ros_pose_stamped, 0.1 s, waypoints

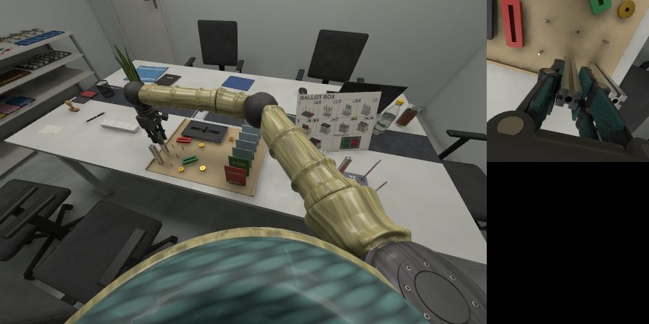R 829 214 132, 0 0 -100, -87 50 0, 21. Base. Head -15 51. Camera 124 -20 717, 61 -16 -78, -26 -97 0
pose: {position: {x: 0.8285, y: 0.2138, z: 0.1319}, orientation: {x: -0.501, y: 0.866, z: 0.002, w: 0.000}}
gripper: {position: 0.0213}
base: {forward: 0.0000, left: 0.0000, turn_left: 0.000}
head: {pan: -0.260, tilt: 0.890}

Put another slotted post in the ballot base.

pose: {position: {x: 0.8284, y: 0.2138, z: 0.1482}, orientation: {x: -0.506, y: 0.863, z: -0.002, w: -0.002}}
gripper: {position: 0.0000}
base: {forward: -0.0001, left: 0.0000, turn_left: 0.000}
head: {pan: -0.259, tilt: 0.890}
